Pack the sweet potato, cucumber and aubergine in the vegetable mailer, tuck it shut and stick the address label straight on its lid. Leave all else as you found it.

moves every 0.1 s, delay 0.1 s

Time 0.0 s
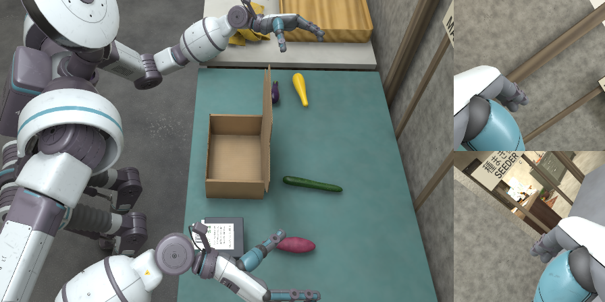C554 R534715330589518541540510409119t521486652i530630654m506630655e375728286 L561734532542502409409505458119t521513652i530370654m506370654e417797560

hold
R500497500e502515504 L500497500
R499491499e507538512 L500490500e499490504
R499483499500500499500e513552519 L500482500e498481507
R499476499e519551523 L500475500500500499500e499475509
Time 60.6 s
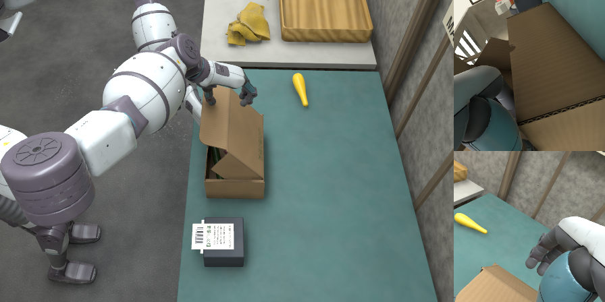C554 R498720454501599513599497512066t522516653i530602654m506602654e430639337 L504759470599516501497514599000t522457652i530439654m506437653e416687584

R503529500499500505500t499497500
R507527499500499505500
R510525499500499505500t499497500
R511523498500500504500
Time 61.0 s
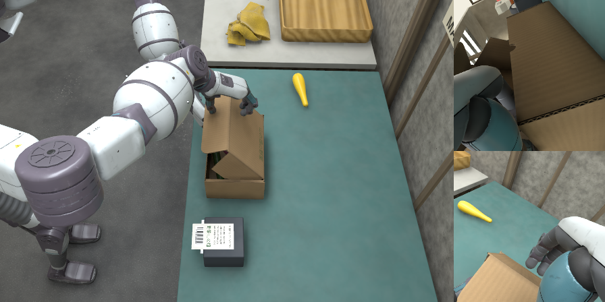C554 R500730454494599513599504512068t521513653i530602654m506602654e432644339 L504759470599516501497514599000t522457652i530439654m506437653e416687584

R511518499 Lt501488496i499507496m500503499
R507512499500500501500 Lt501486496i499508496
L499499500t501485496i500509496m501504499
Rt500501500 Li500510496m501505498
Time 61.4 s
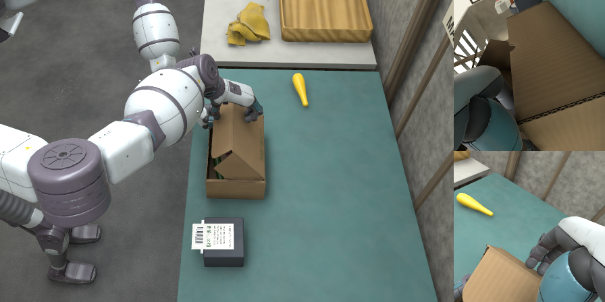C554 R503735454490599513599508512070t521512653i530602654m506602654e434648341 L505760470599516501497514599000t522457652i529439653m505436653e416688584

Rt500502500 Lt501485495
hold
Rt500503500 Lt501492498i500505498m500502499
Rt500503501 L500500501t500500501i501500500m500499500
Lt500501500i500499500
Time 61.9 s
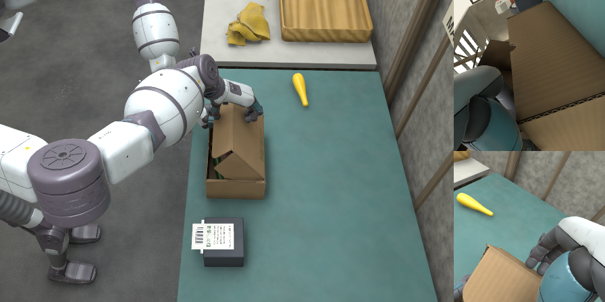C554 R503735454490599513599508512069t521512653i530602654m506602654e434649341 L504759470599516501497514599000t522457653i530439654m506437654e415688584

Rt500504501 L500500502i500499500m500499500
L501501502t500500499i500499500m500499500
Rt500504500i500497500m500499500 L501501503t500500499i500498500m500498500
Rt500506499i500496500m500498500 L497501504t500504499i500494500m500495500
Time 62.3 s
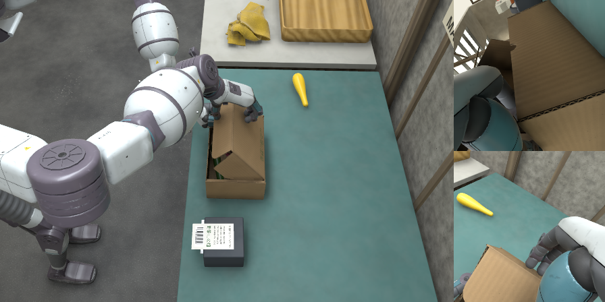C554 R503735454490599513599508512068t521513654i530602654m506602654e434649341 L504759471599515501497514599002t522460653i530438654m506435654e415688585

L491500505500501500500t499508500i500486501m500488500
L481499505t499513500i500483501m500485500e491497509
Rt500505500 L472497504t499512501i500483501m500484501e489497510
L465493505500500501500t500511500i500485500m500486500e484495515
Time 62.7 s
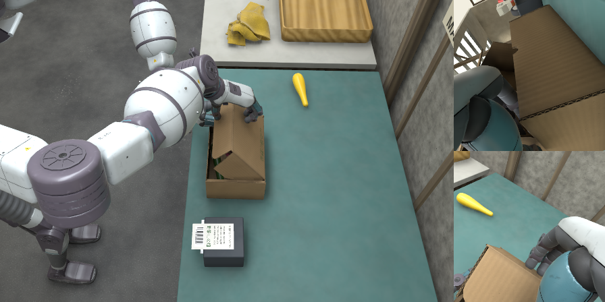C554 R503736454491599513599508512067t521514653i530600654m506601654e434649341 L501759473599515500497514599021t522467653i530426654m506424654e413687587

Rt500507500i500496500m500498500 L463490512499500504500t500510500i500487500m500488500e476492522
Rt500505500 L468484526498500508500t500510500i500488500m500489500e465483531
Rt500504500i500497500 L476478540496501512500t500511500i500488500m500489500
Rt500503500i500498500m500499500 L488476549495501517500t500511500i500489500m500489500e437479543
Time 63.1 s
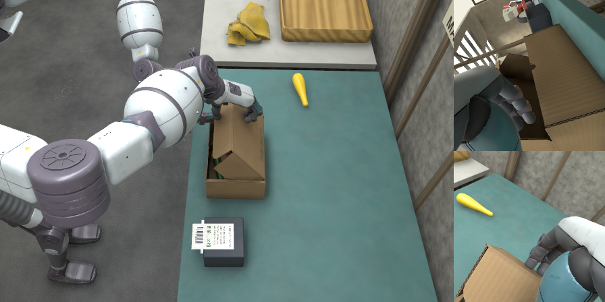C554 R503736454491599514599508512066t521514653i530600654m506600654e434649341 L486754479597523500496516599055t521482653i530407654m506406654e398681600

Rt500502500i500499500 L498478550494501521500t500512500i500489500m500489500e439478537
L511484542493501523500t500510500i500491500m500491500e459477523
Rt500502500 L527491528492501525500t500505500
Rt500502500m500499500 L540498518492501526500t500501500m500497500
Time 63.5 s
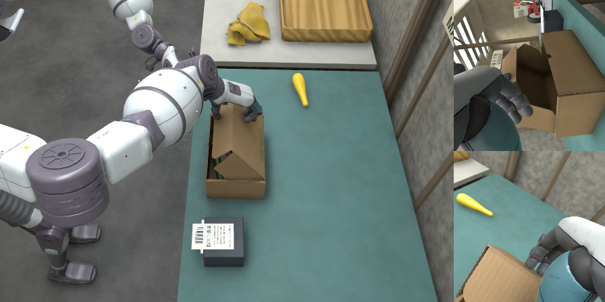C554 R503735454491599513599508512067t521513653i530601655m506601655e434649341 L485748497587548495492523597081t521495653i530394655m506394654e381672610

L546501512492500527500t500498500
L547503511492500526500t500497500
Ri500499500 L548505508492500526500
L549511504493501526500e545490471
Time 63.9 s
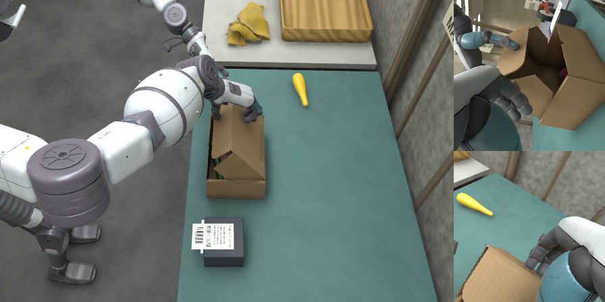C554 R503736454491599513599508512068t522512653i530600654m506600655e434648341 L500749501568572489485529595081t521494653i530392654m506392654e390666606

Rt500502500 L552516497493501526500e552498463
L554523492493500525500e557507455
L555526488493500524500
L551527482494500522500
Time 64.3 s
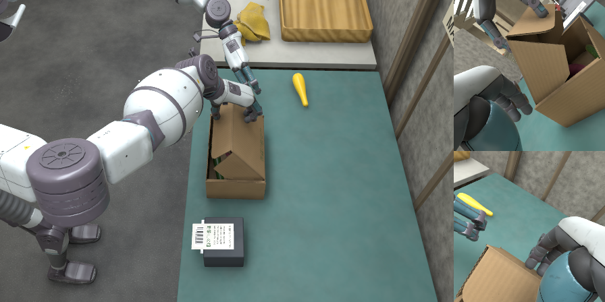C554 R503735454491599513599508512068t522512653i530601655m506600655e434648341 L519756501538590479475532592080t521493653i530392654m506392654e410666592

Rt500503500 L543526474495500519500
L529523466496500513500
L513519459498500507500
L499514460
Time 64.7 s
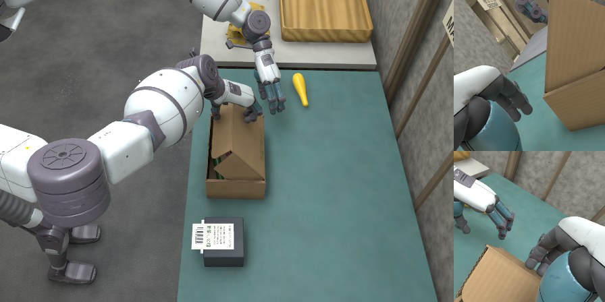C554 R503736454491599513599508512068t522512653i530600654m506600655e434648341 L535766490513595471468531589080t521493653i530392654m506392654e430674569

L491510465
Rt499503500 L487507477
L486504488
L487501497
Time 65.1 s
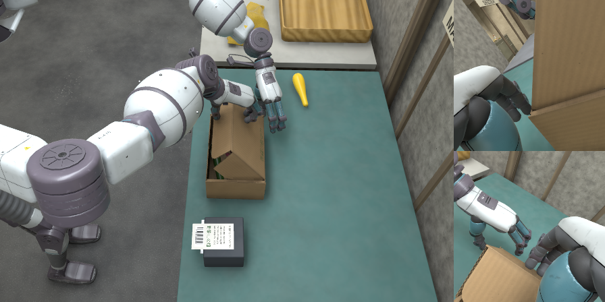C554 R503736454491599513599508512068t522512653i530600655m506600655e434648341 L533771476510595471467531589080t521493653i530392654m506392654e434676563

L487500500
L491500501
L496500501
Rt499504500
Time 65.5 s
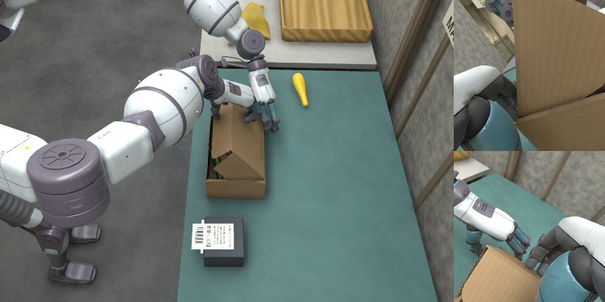C554 R503736454491599513599508512068t522512653i530600655m506600655e434648341 L528771476511595471467531589080t521493653i530392654m506392654e432675566

hold
hold
R499507501500500497500
R497513502499500496500e502505502
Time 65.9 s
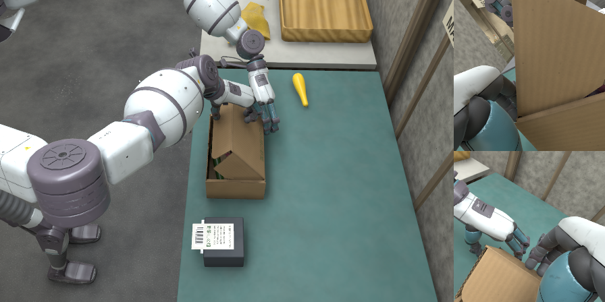C554 R503736454491599513599508512068t522512653i530600654m506600655e434649341 L528771476511595471466531589080t521493653i529391654m506392654e431675566

R495518503499500494500t500503500e502507501
R495518503499500493500e502508501
R493518502499500493500
R493516501499500492500t502506500
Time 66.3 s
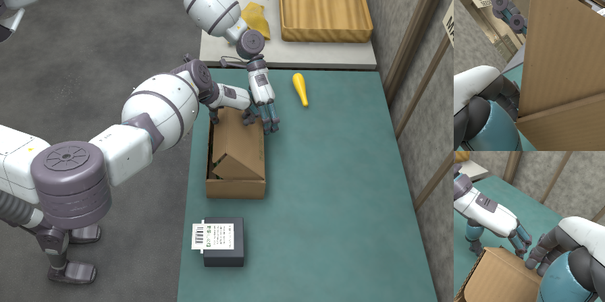C554 R501741454498599512599501512069t520511653i530600654m506600654e435651341 L528771475511595471466531589080t521493653i529392654m506392654e432675566

R493515500499501492500t502510500i500498500m500498500
R493515500500501492500t503511500 Li501501501
R494514501500500493500m500497500
R495513501499500495500t503508500e502509502
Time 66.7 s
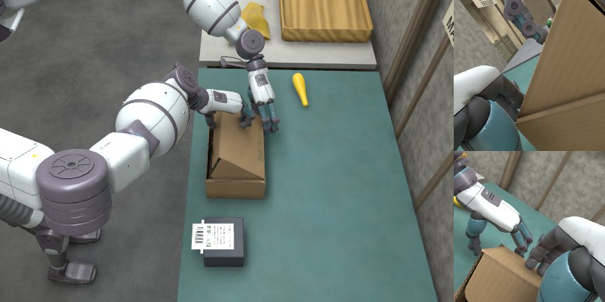C554 R499745455510599511599489512068t520512653i530599654m506601654e435656340 L528771476511595471466531589080t521493653i529391655m506392654e431675566

R497509501t502506500e502503503
R499506500500500500500t501505500i499500500m500498500e501501502
R501504500t500504500m500499500 Li502502500
Rt500503500i500501500
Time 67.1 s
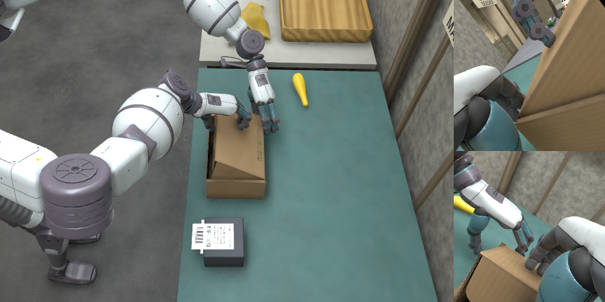C554 R498748455516598511598483512066t522513654i530599654m506601654e435658340 L528771475511595471466531589080t521493653i529391655m506392654e432675566

hold
R500504500500500500500t500503499
R498506500500500497500 Li501502499
R496508500500500495500t500503500
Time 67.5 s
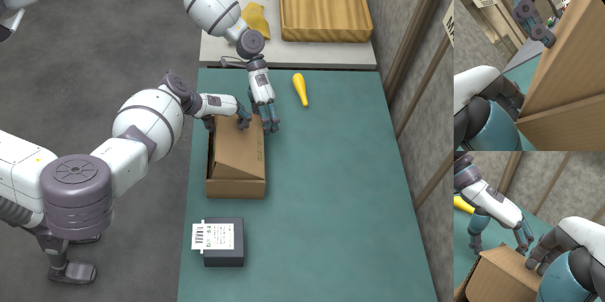C554 R498748455516598511598483512068t522512653i530599654m506601654e435658339 L528771475511595471466531589080t521493653i530392655m506392654e432675566

R495509500500500494500
R495509500499500494500 Li501501500
R495508500500500493500
R495507499500500494500t499507500i500497500m500497500 Li501500500
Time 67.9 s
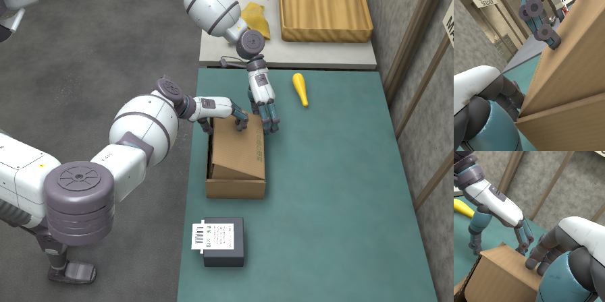C554 R496751455525596511596473512069t522511653i530600654m506602654e435664339 L528771475511595471466531589079t521493653i530393654m506392654e431675566

R495508498t499508500i500496500e499506498
R497506497500500501500m500496500 Li501499501
R498506497500500504500t500506500
R498506496500500506500 L500501500500500500500
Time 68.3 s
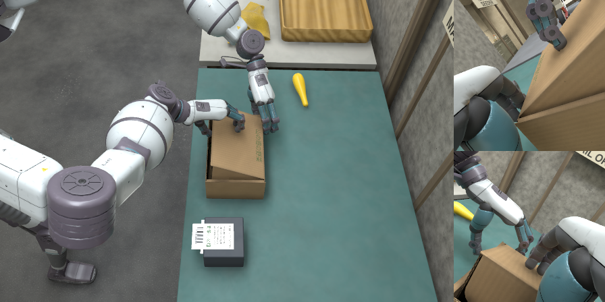C554 R495752454529595511594469513068t522513654i530600654m506603655e435665338 L528771476511595471466531589080t521492653i530393654m506392654e431674566

R499505496500500507500i500497500m500496500
R500504495500500507500t499504500i500499500 Li500501500
R500504495500501507500
R500504496500501506500t499504500m499496500
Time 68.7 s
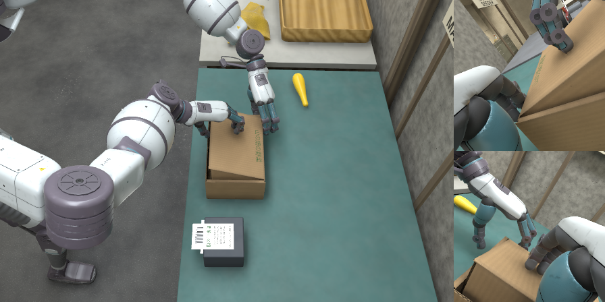C554 R494753454523597511596476513068t522513654i530599655m507604655e434664337 L528771476511595471466531589080t521492653i531391655m506392654e431675566

Rt499506499i500498500m499495499 Li499501500
Rt500509499i500497500m499494499
Rt500510499i500496500m499493499
Rt500509500i500497500 Li500501500
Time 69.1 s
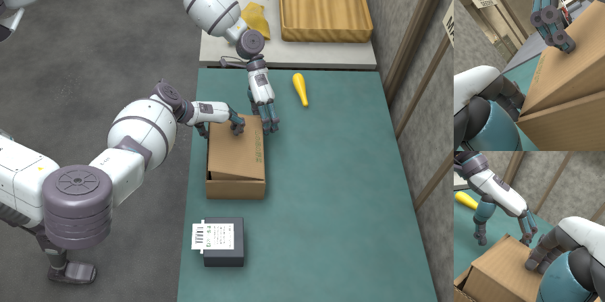C554 R493754453519597511597479513068t522513653i530598655m507604654e434663337 L528771476511595471466531589080t521492653i530392655m506392654e431675566

Rt499508500i500498500m499494500
R499504497t499502500i500503500m499499500 Li500501500
R498506496500501503500t499492501i500513501m499508501
R496508496500501505500t499486500i500519500m499513500e500497500
R496508497500500505500t500485499i500516499m499514500
R496508499500500506500t500491499m500511500
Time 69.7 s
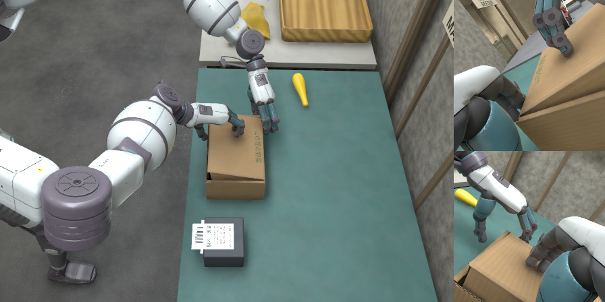C554 R492755452517598511598482512084t521506654i530610656m506611655e434663337 L528771475511595471466531589080t521492653i530392655m506392654e431675566

R496510500500500506500m500507500 L500500500i500499500
R497510500500500506500t500499500
R497509500500500506500
R497508500500500506500m500499500
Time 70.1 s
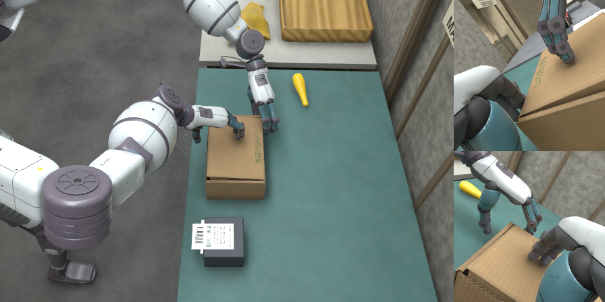C554 R490758452511599511598488513102t521497653i530618654m506622654e434663337 L527771475511595471466531589080t521492653i530392655m506392654e431675566

R497507500500500505500m500498501
R496506500m500495501
R496506499501500503500m500494501
Rm500491501
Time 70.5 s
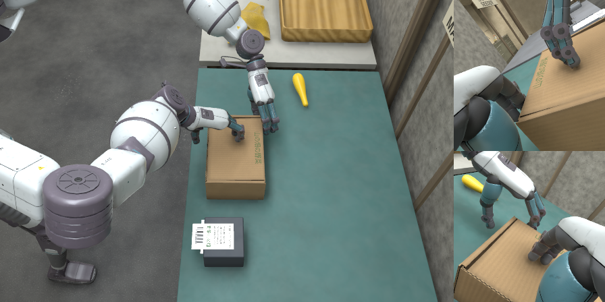C554 R489760452507599511599492513104t521497653i530618654m506626654e434663337 L527771475511595471466531589080t521492653i530392655m506392654e431675566

R498505500m500489502
R498502500m500487502e501495502
R498497500m500486502
R498492500m500486501
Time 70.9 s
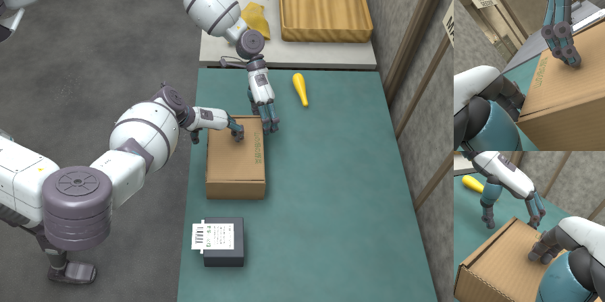C554 R489759452507599511599492513104t521497653i530618654m506625654e434663337 L528771475511595471466531589080t521492653i530392655m506392654e431675566

R499487500m500490500
R500485500m500501500
R500488500m500506499
R500494500
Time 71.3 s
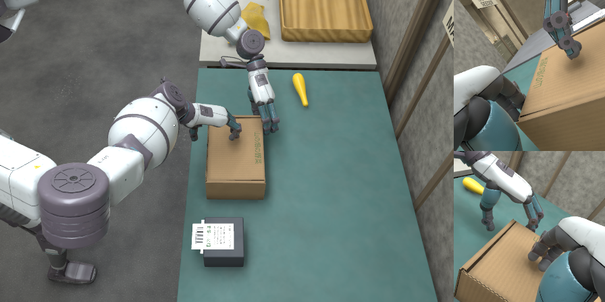C554 R488755451504599512599494513098t521497653i530618654m506612655e433659336 L528771475511595471467531589080t521492653i530391655m506392654e431675566

Rm500504499
R500500500m500502500
hold
hold
Ri499501500m500499500
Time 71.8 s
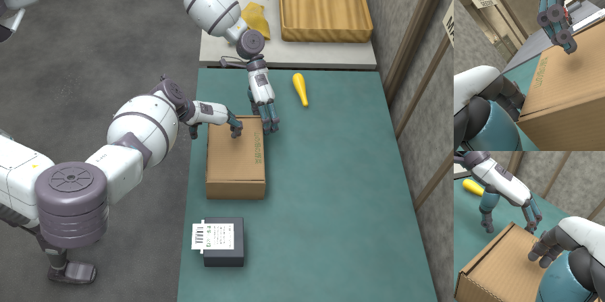C554 R488754451504599512599495513100t521497653i530618654m506618654e433659336 L528771475511595471467531589080t521492653i530391655m506392654e431675566

Rt500498500i497504500m500485499
Rt500493500i494508500m501452479
Rt500490499i493507500m502444456
Rt500492499i494507499m502455448
Rt500496499m502481463
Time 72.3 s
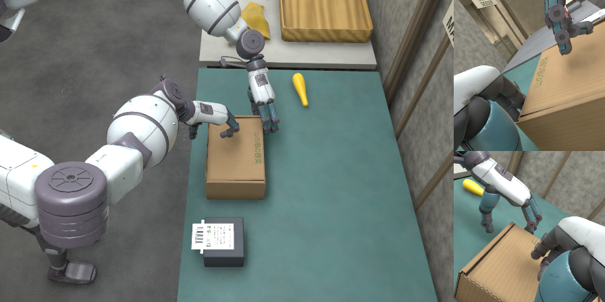C554 R488754451504599512599495513089t521491653i525626654m506573634e433659336 L528771475511595471467531589080t521492653i530391655m506392654e431675566

Rm501494484
Rm500498492
Rm500500494
R499498497500501498500t500503501i500497501 L503496500t500496500i500503500m500503500
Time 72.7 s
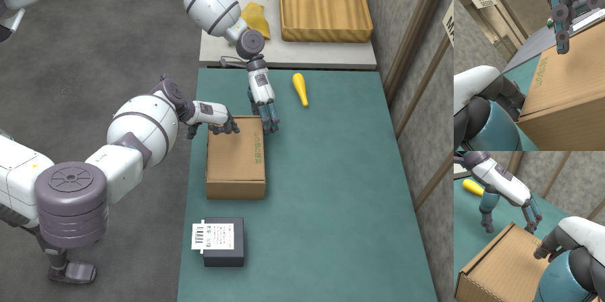C554 R488754451504599512599494513084t521487652i522628653m508554596e433659336 L528771475511595471467531589080t521492653i530391655m506392654e431675566

R497496492500502495500t500506501i500493501e496499494 L508489500t500494500i500504500m500505500
R494494484501504492500t500509501i500490501e491502485 L509476499499497500500i500504500
R491494475501505490500t500511500i500489500e486506477 L505461496496493500500t500495500i500504500m500505500
R488496468501506488500t500511500i500490500e483512473 L494453490494488500500t500496500i500505500m500505500
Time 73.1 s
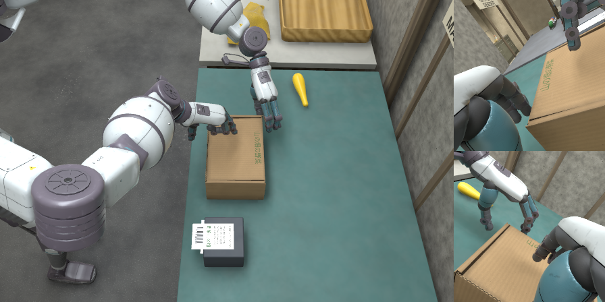C554 R488752447512599512599487509072t521494653i522619655m508555593e430660331 L530765475512595470464532588071t521487653i530395655m506396654e431670567

R487497464501506487500t500511500i500490500e479514468 L482453482493484500500t500496500m500505500
R486499462501506487500t500510500i500490500e477516468 L472462477492482499500t500496500i500505500m500505500
R487501460501506488500t500511500i500489500e475515468 L471472475491482498500t500496500i500505500m500505500
R487504460500505489500t500511500i500489500e474516469 L475483479492485498500t500496500i500505500m500505500
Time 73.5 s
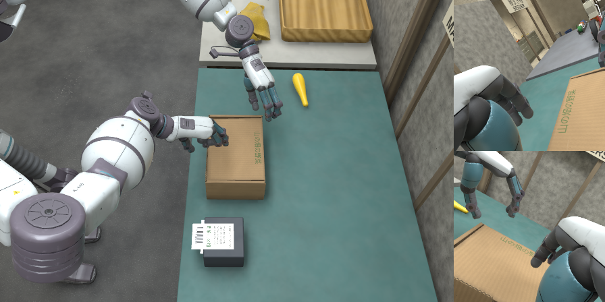C554 R483750433530595512595470501053t521507653i522606655m508555593e421665318 L523747468520591464446541574060t521483653i529401655m506402654e424660576

R488506460500505490500t500511500i500489500e473516470 L482490484494489498500t500496500i500505500m500505500
R488507460500505490500t500510500i500495500e472515471 L490494491496494499500t500496500i500505500m500505500
R488507460501505491500t500498500i499500500e470515472 Lt500496500i500505500m500505500
R488507460501505491500t500501500i500496500m500500499e469514473 L500499499499499500500t500496500i500506500m500505500
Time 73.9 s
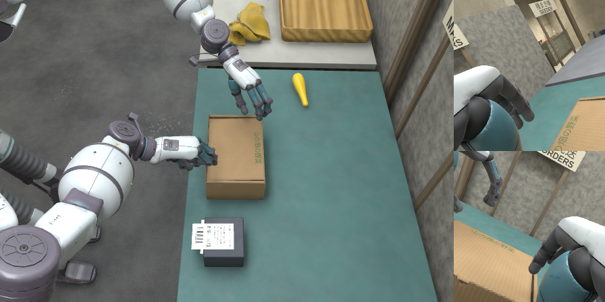C554 R479752417544589510590456494035t521520653i522595655m508555593e410671306 L517743462527588461438547563050t522478653i529407655m506409654e421661580

R487508459500505491500t500499500i500499500m500500501e468514474 Lt500496500i500506500m500505500
R488507460500504490500t500505500i500497500e464519475 Lt500496500i500506500m500505500
R487508460500504490500t500501500i500498500m500500501e458525473 Lt500496500i500506500m500505500
R488508460501505490500t501506499i501492499m500500498 Lt500496500i500506500m500505500
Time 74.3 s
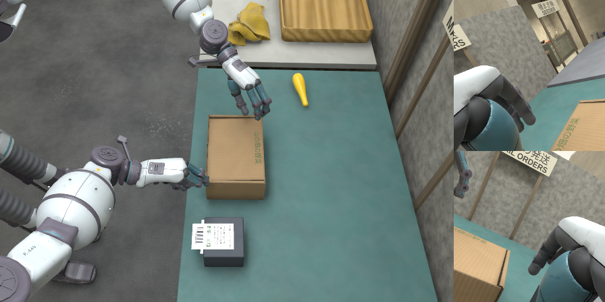C554 R475754401556583508583445488034t521520653i522594655m508554593e395678295 L517743462527588461437547562038t522474653i529414655m506415654e421661580

R488509460501505490500t500501500i500499500m500500499 Lt500496500i500506500m500505500
R489508463500505490500t500502500i500499500e469510484 Lt500496500i500506500m500505500
R489508465500505490500i499504500m500500501 Lt500496500i500506500m500505500
R491506469500505490500e474512489 Lt500496500i501506500m500505500
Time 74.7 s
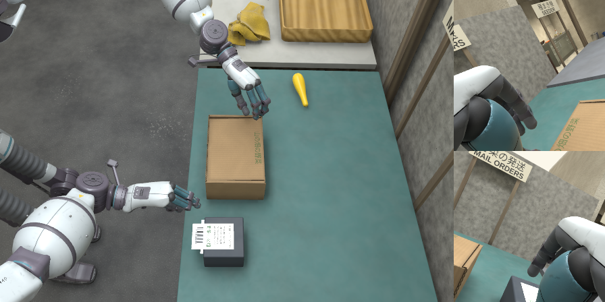C554 R471756387565575505575436483030t521522653i522591655m508554592e384683289 L517743462527588461437547562029t522470653i529421655m506420654e421661580

R492506473500504492500e474513490 Lt500495500i501506500m500505500
R493505478500503493500 Lt500495500i500506500m500505500
R495503483500503494500 Lt499495500i500506500m500505500
R497503489500502496500 Lt499495500i500506500m500505500
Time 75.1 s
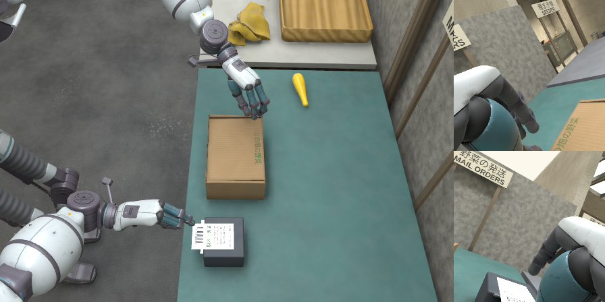C554 R468758376574567502566428479031t521523653i522593654m508554593e374687285 L517743462527588461437547562017t522465653i530428655m506426654e421661580

R499501495500501498500 Lt500495500i500506499m500505500
R500500499 Lt500495500m500505500
Lt500495500m500505500
Lt500495500i500501500
